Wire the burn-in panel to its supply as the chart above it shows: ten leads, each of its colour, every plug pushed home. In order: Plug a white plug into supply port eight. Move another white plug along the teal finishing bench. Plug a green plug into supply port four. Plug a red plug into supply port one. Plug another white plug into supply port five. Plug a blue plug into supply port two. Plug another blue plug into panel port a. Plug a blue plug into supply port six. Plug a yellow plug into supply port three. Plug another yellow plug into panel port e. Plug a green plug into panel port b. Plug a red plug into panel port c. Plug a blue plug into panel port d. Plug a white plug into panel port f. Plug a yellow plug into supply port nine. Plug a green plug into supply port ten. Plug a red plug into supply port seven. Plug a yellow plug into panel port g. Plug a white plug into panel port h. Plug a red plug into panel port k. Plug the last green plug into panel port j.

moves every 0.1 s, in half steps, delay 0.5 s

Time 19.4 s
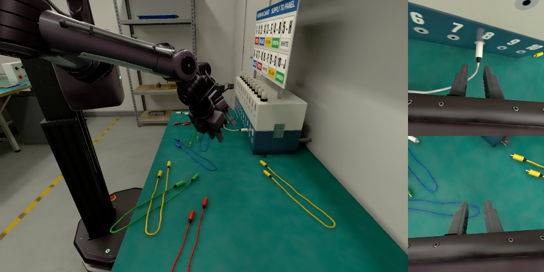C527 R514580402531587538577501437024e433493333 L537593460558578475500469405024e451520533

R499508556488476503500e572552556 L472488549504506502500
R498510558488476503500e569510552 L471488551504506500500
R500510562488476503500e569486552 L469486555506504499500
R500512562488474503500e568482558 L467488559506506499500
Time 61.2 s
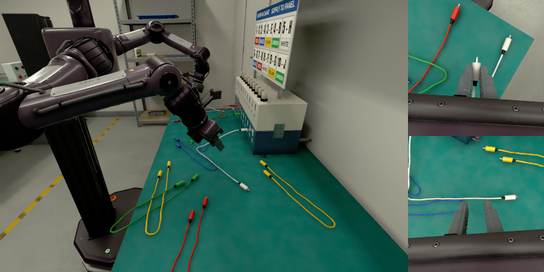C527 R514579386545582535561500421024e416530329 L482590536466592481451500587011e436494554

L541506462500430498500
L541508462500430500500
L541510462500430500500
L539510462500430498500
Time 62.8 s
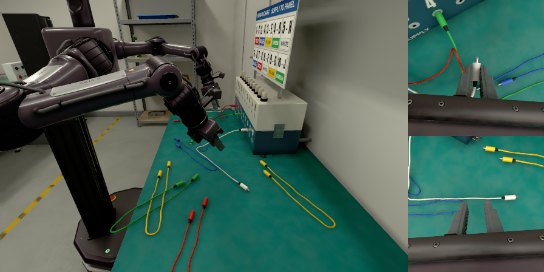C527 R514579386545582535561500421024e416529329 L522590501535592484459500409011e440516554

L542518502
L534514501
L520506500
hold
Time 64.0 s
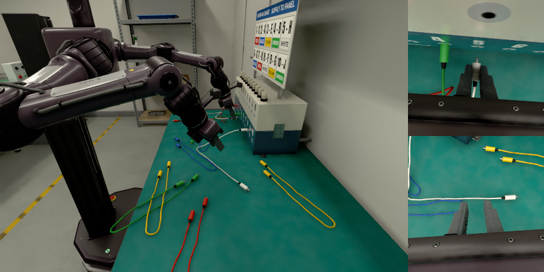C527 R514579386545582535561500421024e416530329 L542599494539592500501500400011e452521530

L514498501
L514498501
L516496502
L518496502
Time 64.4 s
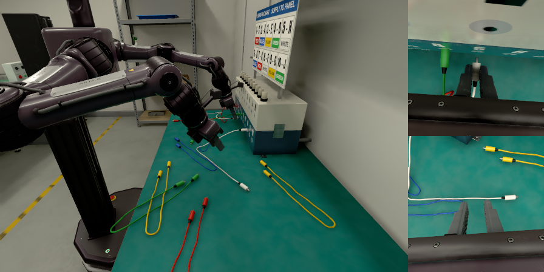C527 R514579386545582535561500421024e416530329 L545599494540592500501500400011e452521528

L520496502
L520498502
hold
L512498503
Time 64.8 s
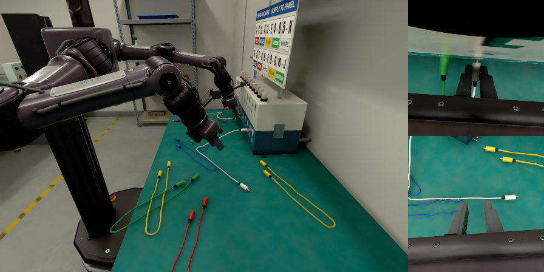C527 R513579386546582535561500421024e416530329 L547599494539592500501500400011e453521525

L504498502
L496500502
L494500503
hold
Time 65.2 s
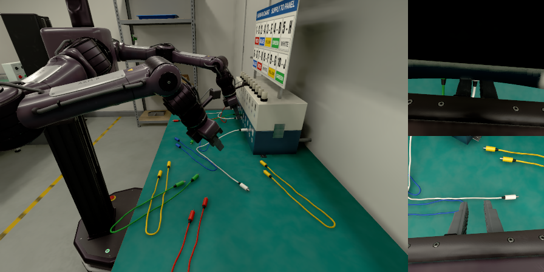C527 R513579386546582535561500421024e416529329 L548599494538592500501500400011e454521520

hold
hold
hold
hold
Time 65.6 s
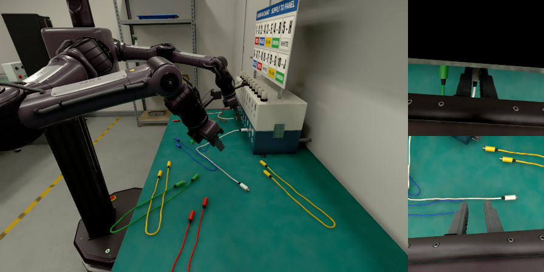C527 R514579386545582535561500421024e416529329 L548599494540592500501500400011e454521522

L488500501
L480500500
L470500499
L466500499
hold
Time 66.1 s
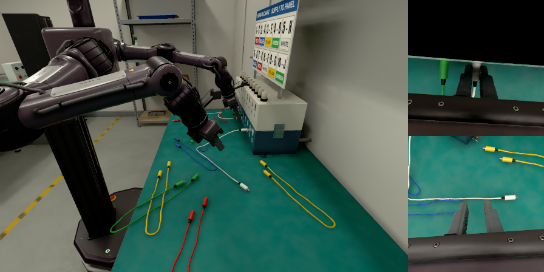C527 R514579386545582535561500421024e416530329 L548599494540591500501500400011e453521524

L494498501
hold
hold
hold
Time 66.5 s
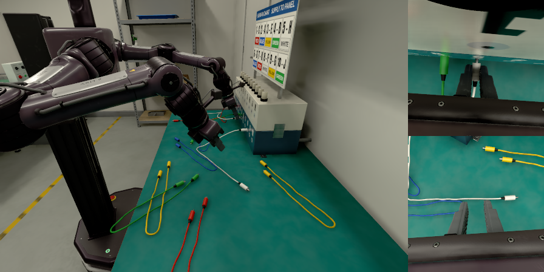C527 R514579386545582535561500421024e416530329 L545600494541591500501500400011e452521528

L498496502
L500496502
L506496499
L512496501
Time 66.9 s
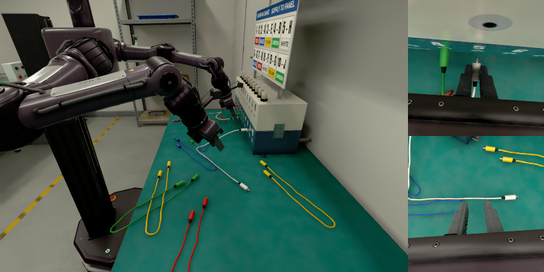C527 R514579386545582535561500421024e416530329 L544600494540592500501500400011e452522529

L514496501
L514498501
L514496501
L516496500
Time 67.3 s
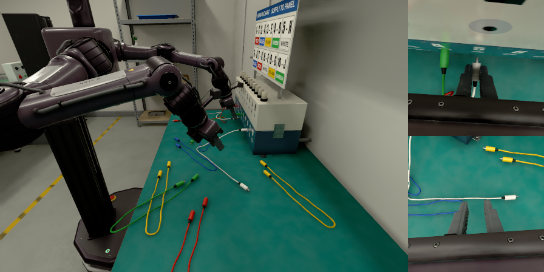C527 R514579386545582535561500421024e416530329 L545600494540592500501500400011e452521528

L520496500
L520496502
L514496501
L512496501
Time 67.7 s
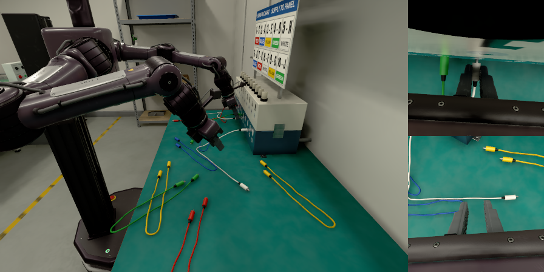C527 R513579386545582535561500421024e416530329 L547599494539592500501500400011e453521524

L504498502
L496498500
L494498501
hold
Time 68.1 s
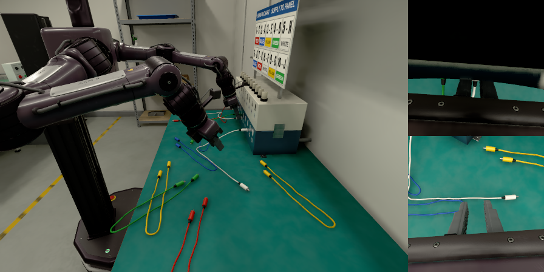C527 R513579386545582535561500421024e416529329 L548599494538593500501500400011e454521519

hold
L496498498500500498513
hold
hold
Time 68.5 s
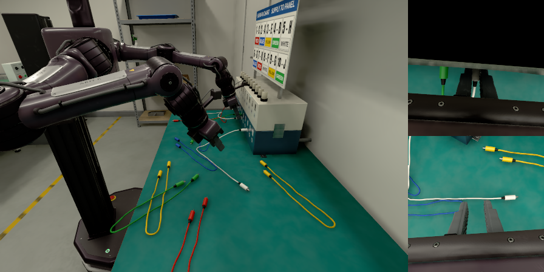C527 R514579386545582535561500421024e416529329 L548599494540592501501500400011e453521523

hold
L496498502
hold
hold
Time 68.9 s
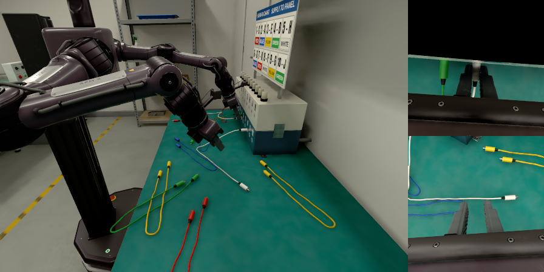C527 R514579386545582535561500421024e416530329 L548599494541591501501500400011e453522524

hold
hold
hold
hold
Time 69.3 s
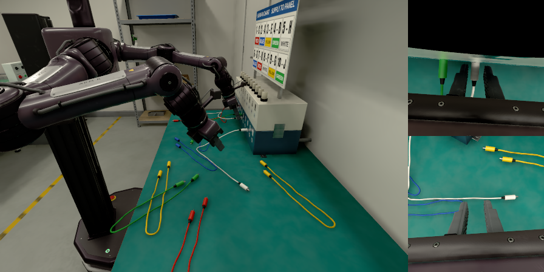C527 R514579386545582535561500421024e416530329 L548599494541591500501500400024e453522524

L494498503
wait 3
R496500522500496500500 L480486500e499488514
R494502547500490500500 L462474502
R493500573500484500500 L447466509
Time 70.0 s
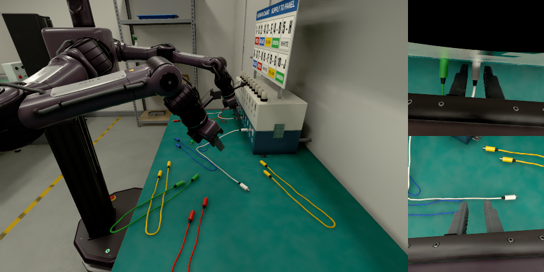C527 R514579386545582535561500421024e416530329 L548599494541591500501500400024e453522525

R493502595500478500500 L437462516500502500500
R492506609500474500500 L431462535500506498500
R491508613500474500500 L429464553500508496500
R491508615500474498500 L428468569499510494500e439484598
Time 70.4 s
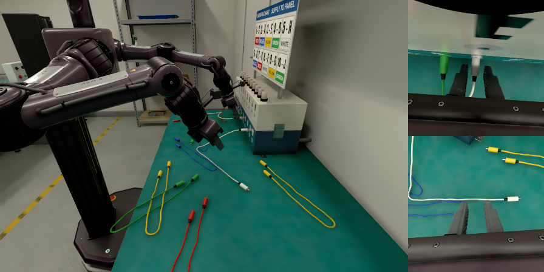C527 R513580389544582536563500422024e417530329 L545598494541591501501500400024e453520527

R491508613500474498500 L427472579499514492500
R491510613500474500500 L426474585497514492500
R491512613500474500500e606450556 L426478585497514494500
R493512613502474500500 L426480585499514494500
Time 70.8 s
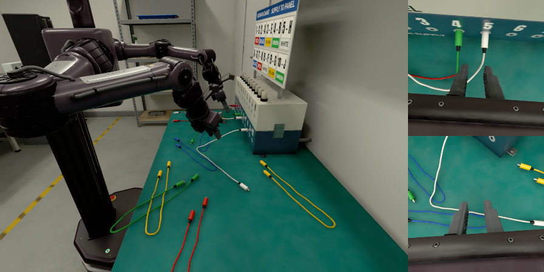C527 R512581410537582543575500434024e430523329 L532590500542591500498500400024e447517543

R493512613502474500500 L426482585499514492500
R491516613500474500500 L427486581499514492500e386498553
R493516613500474498500 L433488577497512494500
R493516613502474498500 L444490566497510494500
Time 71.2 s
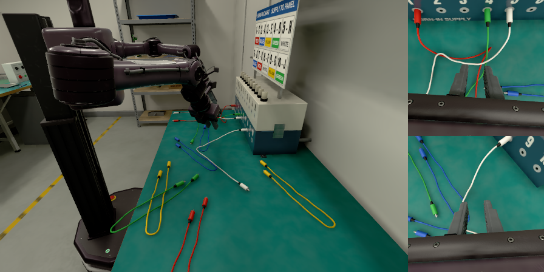C527 R511584435528582549587500450024e452513336 L516584517547588495489500401024e429515566

R493518613502474500500e562494605 L451494555498510496500
R494520611502476500500e553496612 L456496548500508496500
R494522609500476500500 L458496546500508496500
R493520599500476500500 L462496542500508496500
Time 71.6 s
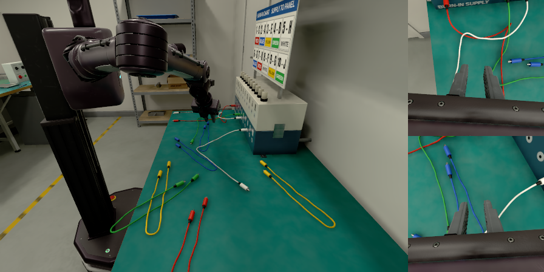C527 R509587461518582554595500469024e473505353 L501580535552585489478500402024e404514580

R496520587502480500500 L469496533
R497526557502488498500 L481498516500502498500
R499528528502494498500 L494498503
R501518508
